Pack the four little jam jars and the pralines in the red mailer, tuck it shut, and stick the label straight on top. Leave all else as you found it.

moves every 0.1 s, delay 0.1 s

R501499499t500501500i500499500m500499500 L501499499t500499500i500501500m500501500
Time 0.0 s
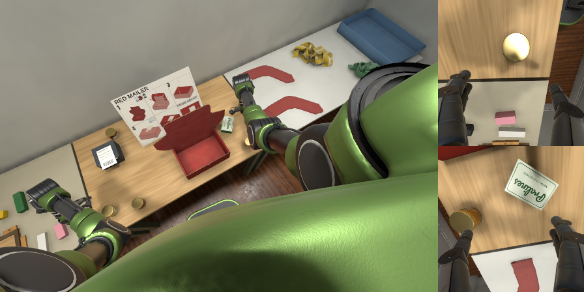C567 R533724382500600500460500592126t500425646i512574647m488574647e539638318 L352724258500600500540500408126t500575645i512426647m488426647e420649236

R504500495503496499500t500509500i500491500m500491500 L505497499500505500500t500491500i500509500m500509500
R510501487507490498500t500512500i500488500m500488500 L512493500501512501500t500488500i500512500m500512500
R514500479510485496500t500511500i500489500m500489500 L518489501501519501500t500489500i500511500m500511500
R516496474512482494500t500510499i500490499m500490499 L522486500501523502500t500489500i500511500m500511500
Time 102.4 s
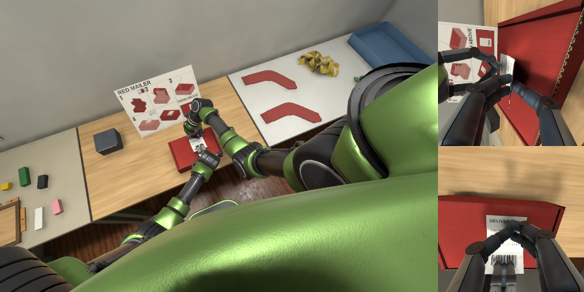C567 R469728358505600503584495554000t500496645i512504646m488505646e527646297 L476726340467559574523581446000t500507645i512495646m488495646e451652235

R498511497 Lt500498499i500502499m500502499
Rt500503499i500496499m500497499 Lt500501500i500499500m500499500
Rt500508496i500493497m500494497 Lt500502500i500498500m500498500
Rt500510495i500490496m500491496 Lt500503500i500497500m500496500
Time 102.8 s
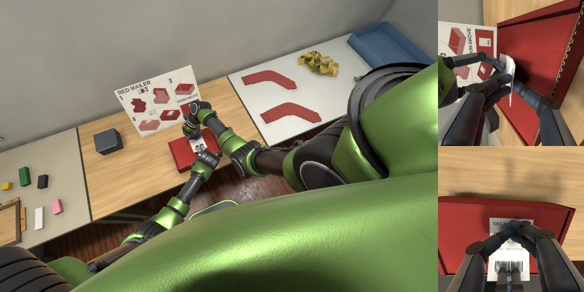C567 R467730358504600503584495554000t500497644i512505646m488505646e525646299 L475726340467559574523581446000t500509645i512494646m488494647e451652236

Lt500504500i500495500m500495500
Lt500508500i500492500m500492500
Lt500509500
Lt500508500
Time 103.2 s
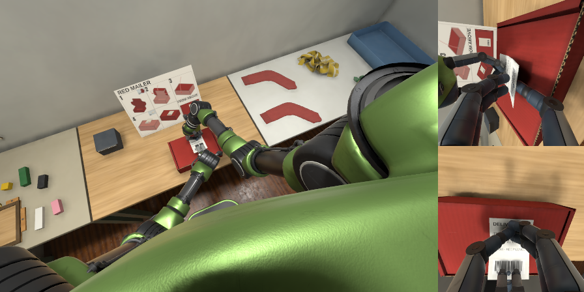C567 R467730358504600503584495554000t500498644i512504645m488504645e525646298 L475726340467559574523581446010t500515645i512488646m488488646e451652236

Lt500506500
hold
L502499495t500501500
L503498492
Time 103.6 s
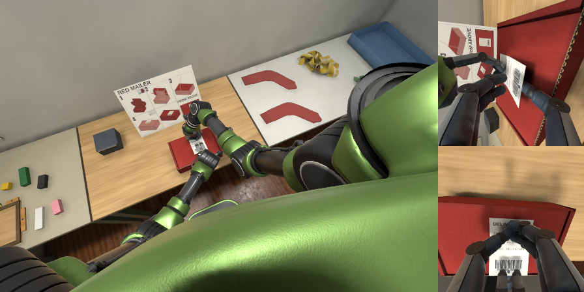C567 R467730358504600503584495554000t500498644i512504645m488504645e525646298 L475726340467559574523581446020t500522645i512485646m488485647e451652236

L505498487t500499500
L507498483t500498500
L508497479t500497500
L508497478
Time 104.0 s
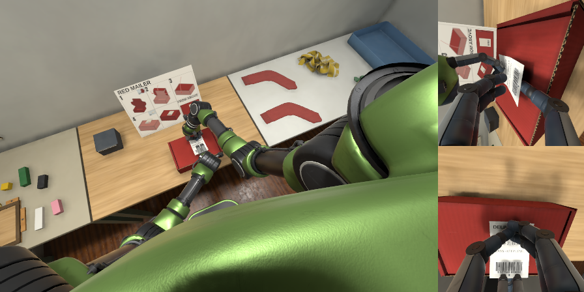C567 R467730357504600503584495554000t500498643i512502645m488503645e526646298 L477726337467558574523581446019t500521646i512485646m488485647e451652234

L507497482t500497499
hold
L502499494
Lt500499499
